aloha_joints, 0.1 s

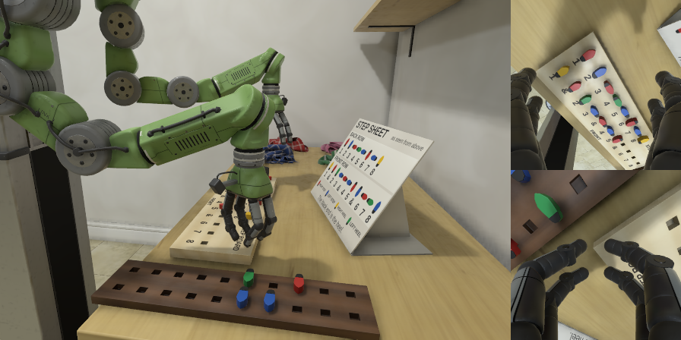R joints 2 -21 60 72 124 143 -13, 451 -205 75, 0 1 -100, -72 70 1, 18, tips 19 -17 147, 18 17 147, -18 17 147, -18 -17 147. L joints 15 -4 79 40 116 153 -122, 520 312 188, 0 0 -100, 73 -68 1, 126, tips 18 74 147, 18 -74 147, -18 -74 147, -18 74 147. Torso joints 716. Base. Camera 457 -802 379, 1 96 -27, 100 -1 1
[0.258, -0.071, 1.377, 0.699, 2.024, 2.670, -2.130, 1.00, 0.018, 0.074, 0.147, 0.018, -0.074, 0.147, -0.018, -0.074, 0.147, -0.018, 0.074, 0.147, 0.026, -0.372, 1.040, 1.257, 2.169, 2.497, -0.233, 0.14, 0.019, -0.017, 0.147, 0.018, 0.017, 0.147, -0.018, 0.017, 0.147, -0.018, -0.017, 0.147, 0.716, 0.000, 0.000, 0.000]

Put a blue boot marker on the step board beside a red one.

[0.257, -0.071, 1.377, 0.699, 2.023, 2.670, -2.130, 1.00, 0.018, 0.074, 0.147, 0.018, -0.074, 0.147, -0.018, -0.074, 0.147, -0.018, 0.074, 0.147, 0.165, -0.312, 1.064, 1.145, 2.204, 2.437, -0.540, 0.14, 0.019, -0.017, 0.147, 0.018, 0.018, 0.147, -0.018, 0.017, 0.147, -0.018, -0.017, 0.147, 0.716, 0.000, 0.000, 0.000]
